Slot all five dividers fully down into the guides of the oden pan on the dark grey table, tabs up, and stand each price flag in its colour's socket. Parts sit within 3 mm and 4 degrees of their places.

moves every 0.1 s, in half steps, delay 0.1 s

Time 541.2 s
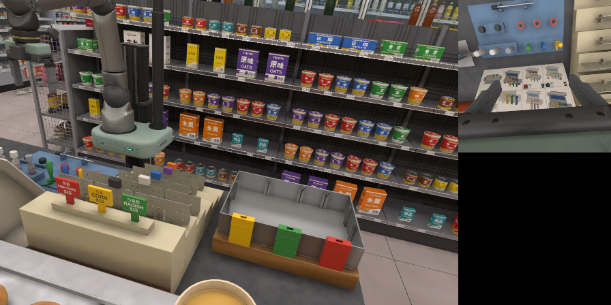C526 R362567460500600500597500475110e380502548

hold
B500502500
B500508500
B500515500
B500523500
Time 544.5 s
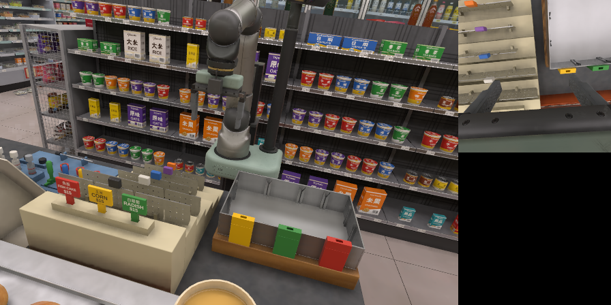C526 R499567426500600500597500475110e518502514

hold
hold
R500502500e500492500
Re500484498
Re500478498
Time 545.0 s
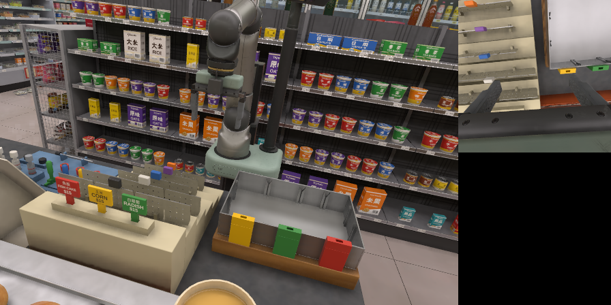C526 R500567426500600500597500475110e518501514

Re500474496
Re500468496
Re499464494
Re499462494
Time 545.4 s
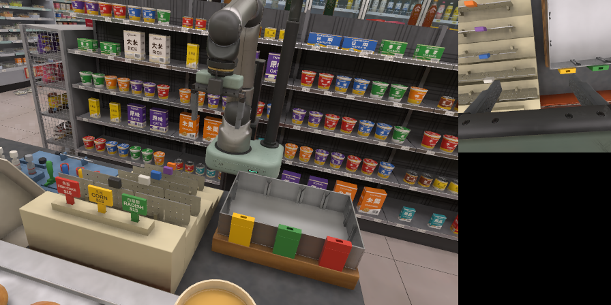C526 R500567426500600500597500475110e518495514

Re499462492
Re499462492
Re499464492
Re499466492
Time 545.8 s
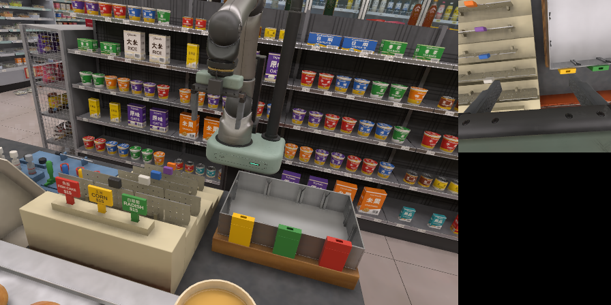C526 R500567426500600500597500475110e517487512

Re499470492
R500498500e499476494
Re500482496
hold
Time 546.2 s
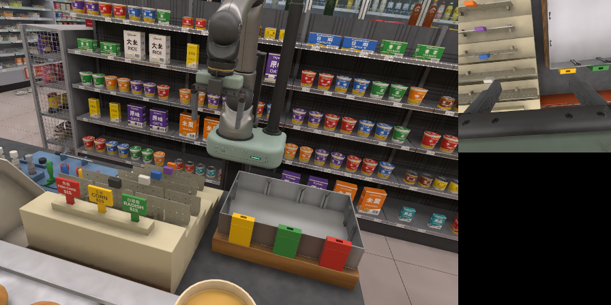C526 R500567426500600500597500475110e517480510

hold
hold
hold
hold
R486512504500504500460
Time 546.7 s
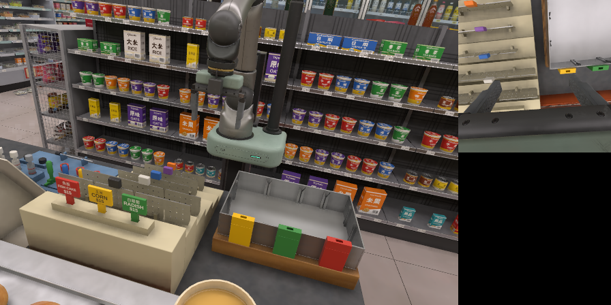C526 R500567426500600500597500475110e517479510

R473526509500510500460
R463536512500520500460
R461536514500528500466
R465534514500534500500
